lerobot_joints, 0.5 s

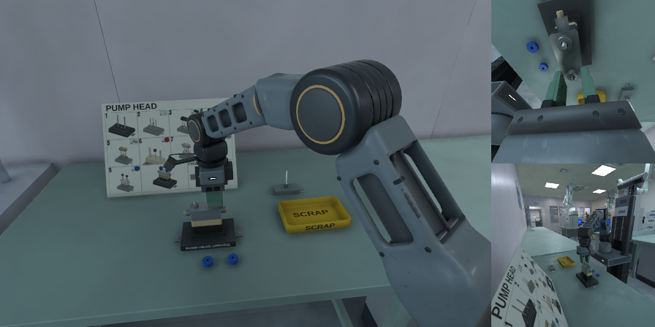R joints -36 35 82 0 63 123, 486 311 127, 0 0 -100, 100 5 0, 27. Torso joints 456. Base. Camera -86 253 544, 87 -3 -49, -5 -100 -2
{"j1.pos": -36.0, "j2.pos": 35.4, "j3.pos": 81.7, "j4.pos": 0.1, "j5.pos": 62.8, "j6.pos": 122.9, "grip.pos": 29, "t1.pos": 456.3, "forward.pos": 0.0, "left.pos": 0.0, "turn_left.pos": 0.0}

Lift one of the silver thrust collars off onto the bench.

{"j1.pos": -36.1, "j2.pos": 36.0, "j3.pos": 82.6, "j4.pos": 0.1, "j5.pos": 61.2, "j6.pos": 122.9, "grip.pos": 0, "t1.pos": 456.3, "forward.pos": 0.2, "left.pos": 0.0, "turn_left.pos": 0.0}
